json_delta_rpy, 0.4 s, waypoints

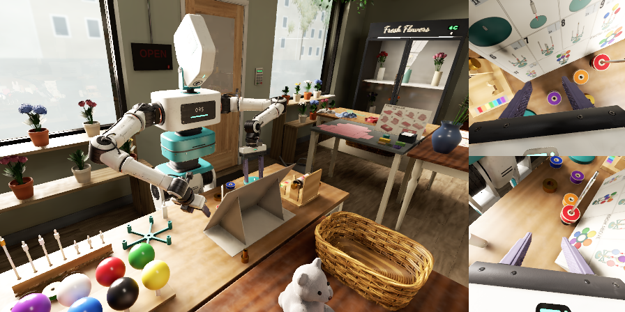R 388 -172 69, -28 54 -79, 88 47 1, 71. L 415 134 149, 17 -5 -98, -26 -97 0, 72. Base. Camera 1174 -702 733, -68 63 -38, 67 74 3

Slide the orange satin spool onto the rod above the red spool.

{"right": {"position": {"x": -6.9, "y": -104.1, "z": 6.0}, "rotation": {"roll": -0.3, "pitch": 0.0, "yaw": 24.8}}, "left": {"position": {"x": -30.0, "y": -75.7, "z": -53.8}, "rotation": {"roll": -0.7, "pitch": -1.5, "yaw": -12.2}}}
